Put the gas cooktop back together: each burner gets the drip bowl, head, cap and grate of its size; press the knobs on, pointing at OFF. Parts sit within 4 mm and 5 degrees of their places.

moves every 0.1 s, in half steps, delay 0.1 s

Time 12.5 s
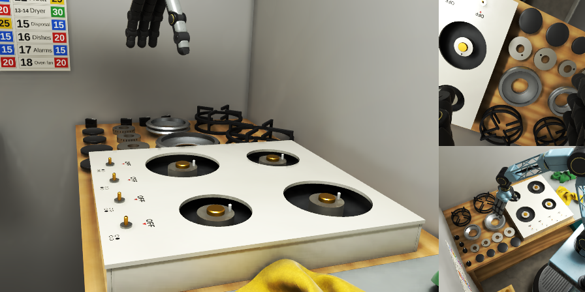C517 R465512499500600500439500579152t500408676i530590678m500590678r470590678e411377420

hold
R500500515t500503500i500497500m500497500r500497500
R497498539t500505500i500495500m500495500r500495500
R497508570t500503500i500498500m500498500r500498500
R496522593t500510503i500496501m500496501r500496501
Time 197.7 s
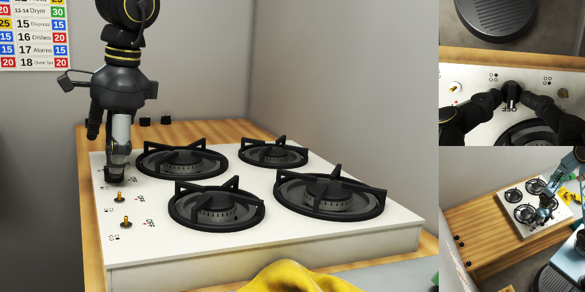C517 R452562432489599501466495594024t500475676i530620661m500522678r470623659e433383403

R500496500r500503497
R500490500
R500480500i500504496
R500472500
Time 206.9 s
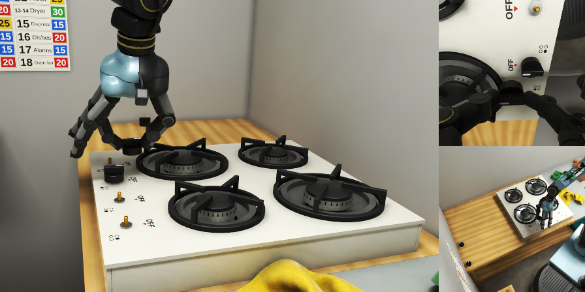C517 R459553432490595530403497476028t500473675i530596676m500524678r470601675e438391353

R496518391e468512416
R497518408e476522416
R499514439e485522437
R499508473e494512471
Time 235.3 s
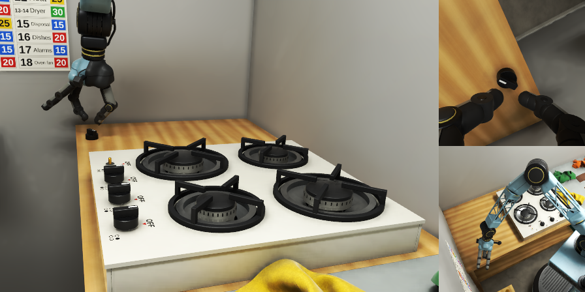C517 R409570548487597519407482531022t500476675i530622659m500521677r470623658e434414463

R498498499486576506500i500503497r500504496
R500498500486576504500i500504496
R500498500486576504500r500505496
R498498501488576505500
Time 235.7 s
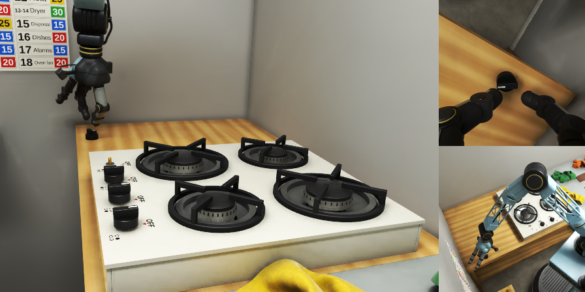C517 R409570548492599514438484576025t500475676i530622659m500523678r470622659e421410468

R498498499489576503500r500502498
R498498499491576502500i500503497
R496498501492576500500
R498498501492576500500i500504496
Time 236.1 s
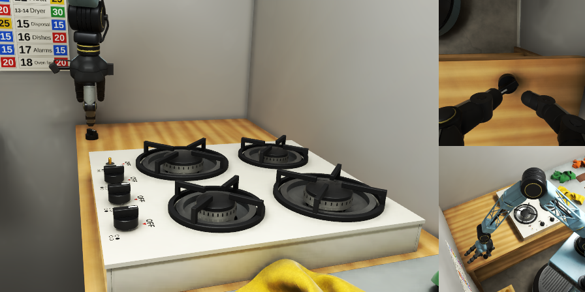C517 R408569548497599510487489599025t500475676i530622660m500523678r470625657e409407472

R498498501492576500500
R499500502494578498500
R498500499494572498500
R498498499497546497500
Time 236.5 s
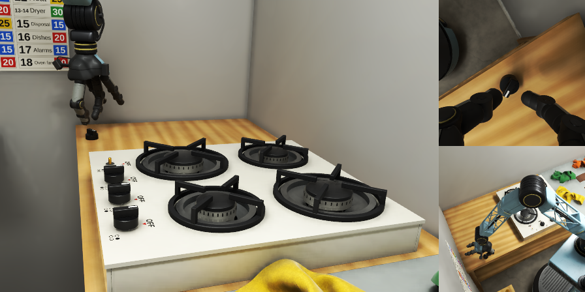C517 R408569549501600506541494591025t500475676i530622660m500523678r470625657e396407476

R500500500499518498500
R500500500
hold
hold
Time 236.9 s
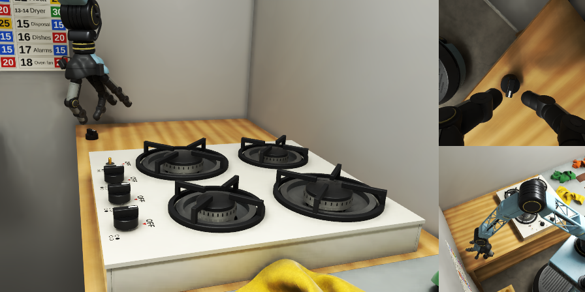C517 R408569549503600504554495584025t500475676i530622660m500523678r470625657e393407477

hold
R501500498
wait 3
R502516499500516500500
R504532499499530502500
